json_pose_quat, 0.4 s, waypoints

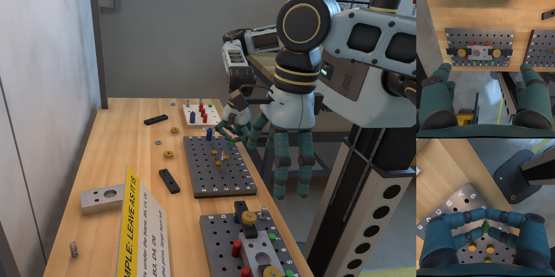R 329 -124 43, -8 -11 -99, -81 59 0, 0, tips 19 -6 108, 19 6 107, -19 11 110, -19 -11 109. L 401 301 251, 0 0 -100, 0 -100 0, 112, tips 19 66 131, 19 -66 131, -19 -66 131, -19 66 131. Base. Camera 605 666 516, -20 -84 -50, -98 18 9
{"right": {"position": [0.329, -0.124, 0.043], "rotation": [0.063, 0.450, -0.890, 0.032], "gripper": 0.000, "thumb": [0.019, -0.006, 0.108], "index": [0.019, 0.006, 0.107], "middle": [-0.019, 0.011, 0.110], "ring": [-0.019, -0.011, 0.109]}, "left": {"position": [0.401, 0.301, 0.251], "rotation": [0.000, 1.000, 0.000, -0.001], "gripper": 0.112, "thumb": [0.019, 0.066, 0.131], "index": [0.019, -0.066, 0.131], "middle": [-0.019, -0.066, 0.131], "ring": [-0.019, 0.066, 0.131]}, "base": [0.000, 0.000, 0.000]}

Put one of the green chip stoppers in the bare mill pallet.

{"right": {"position": [0.331, -0.123, 0.039], "rotation": [0.061, 0.455, -0.888, 0.031], "thumb": [0.019, -0.005, 0.106], "index": [0.019, 0.003, 0.104], "middle": [-0.019, 0.003, 0.105], "ring": [-0.019, -0.004, 0.104]}, "left": {"position": [0.401, 0.300, 0.251]}, "base": [0.000, 0.000, 0.001]}
